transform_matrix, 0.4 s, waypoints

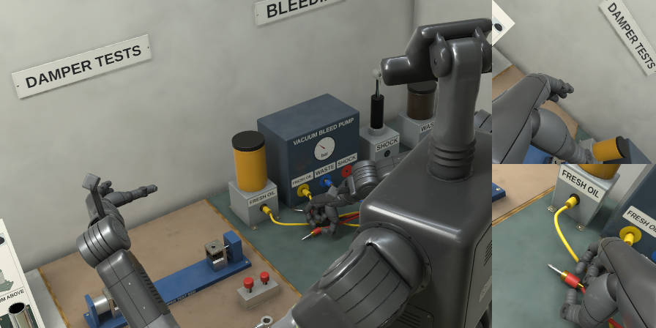R 444 -326 16, 5 26 -96, 98 -19 0, 12, tips 17 28 106, 18 66 107, 7 43 74, -10 40 66, -21 39 59. L 589 141 387, 14 -97 -17, -96 -18 21, 96, tips 15 12 123, 21 -106 124, 4 -106 125, -13 -107 122, -28 -104 102. Base. Camera -305 806 1124, 55 -63 -54, -79 -61 -8
right matrix: 0.188 0.981 0.050 0.444 0.945 -0.194 0.264 -0.326 0.269 -0.002 -0.963 0.016; gripper: 0.012; thumb: 0.017 0.028 0.106; index: 0.018 0.066 0.107; middle: 0.007 0.043 0.074; ring: -0.010 0.040 0.066; little: -0.021 0.039 0.059
left matrix: 0.234 -0.962 0.141 0.589 -0.138 -0.177 -0.975 0.141 0.962 0.209 -0.174 0.387; gripper: 0.096; thumb: 0.015 0.012 0.123; index: 0.021 -0.106 0.124; middle: 0.004 -0.106 0.125; ring: -0.013 -0.107 0.122; little: -0.028 -0.104 0.102
base: 0.000 0.000 0.000

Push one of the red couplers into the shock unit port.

right matrix: 0.186 0.981 0.048 0.450 0.947 -0.192 0.258 -0.327 0.263 -0.002 -0.965 0.002; index: 0.017 0.066 0.108
left matrix: 0.233 -0.962 0.141 0.589 -0.138 -0.176 -0.975 0.140 0.963 0.208 -0.174 0.387
